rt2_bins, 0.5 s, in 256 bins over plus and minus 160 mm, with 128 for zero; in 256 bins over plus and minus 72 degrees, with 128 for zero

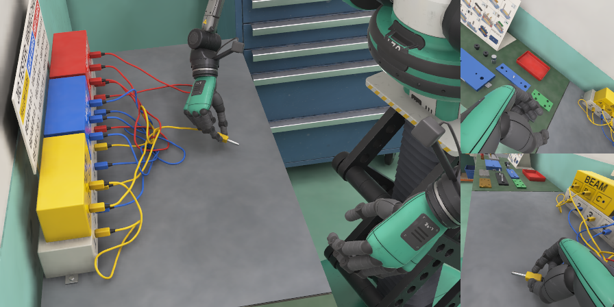R 338 -306 43, -25 35 -90, 83 56 0, 2, tips 15 35 124, 17 58 125, 6 45 63, -10 41 57, -22 41 52. L 421 304 318, 14 -81 -57, -81 -42 40, 25, tips 15 -26 124, 21 -67 126, 4 -67 125, -12 -68 122, -27 -69 109. Base. Camera 805 795 939, -32 -71 -62, -90 43 -3

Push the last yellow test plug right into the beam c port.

0 142 181 134 132 131 106 255 128 128 128 128 128 128 128 128 128 128 128 128 128 128 128 128 128 128 128 128 128 187 128 128 128 128 128 128 128 128 128 128 128 128 128 128 128 128 128 128
